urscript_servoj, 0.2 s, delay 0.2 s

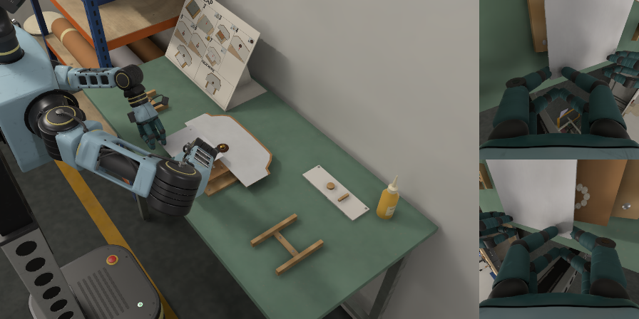R joints 87 70 -125 117 -74 34 -63, 361 -172 907, 1 57 -82, 0 -82 -57, 11, tips 19 -9 129, 19 18 131, -19 6 128, -19 -6 128. L joints 17 25 -47 113 51 -76 144, 359 -24 907, 0 -56 -83, 1 -83 56, 9, tips 19 11 130, 19 -15 131, -19 -6 128, -19 6 128. Torso joints 790. Base. Camera -72 -1073 2004, 40 56 -73, 81 -59 0
servoj([1.5270, 1.2169, -2.1756, 2.0479, -1.2829, 0.5943, -1.0914]) # right
rq_move(230) # right
set_thumb([0.019, -0.009, 0.129]) # right
set_index([0.019, 0.018, 0.131]) # right
set_middle([-0.019, 0.006, 0.128]) # right
set_ring([-0.019, -0.006, 0.128]) # right
servoj([0.3029, 0.4387, -0.8236, 1.9654, 0.8861, -1.3297, 2.5082]) # left
rq_move(234) # left
set_thumb([0.019, 0.011, 0.130]) # left
set_index([0.019, -0.015, 0.131]) # left
set_middle([-0.019, -0.006, 0.128]) # left
set_ring([-0.019, 0.006, 0.128]) # left
set_torso([0.790])
set_base([0.000, 0.000, 0.0000])

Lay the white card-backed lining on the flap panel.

servoj([1.5020, 1.3006, -2.1567, 2.0017, -1.2189, 0.6595, -1.2421]) # right
rq_move(255) # right
set_thumb([0.019, -0.003, 0.128]) # right
set_index([0.019, -0.001, 0.123]) # right
set_middle([-0.019, -0.001, 0.124]) # right
set_ring([-0.019, 0.002, 0.124]) # right
servoj([0.3358, 0.3225, -0.8890, 1.8809, 0.8041, -1.3252, 2.5459]) # left
rq_move(255) # left
set_thumb([0.019, 0.005, 0.128]) # left
set_index([0.019, 0.005, 0.122]) # left
set_middle([-0.019, 0.001, 0.124]) # left
set_ring([-0.019, -0.001, 0.125]) # left
set_base([0.000, 0.000, -0.0001])
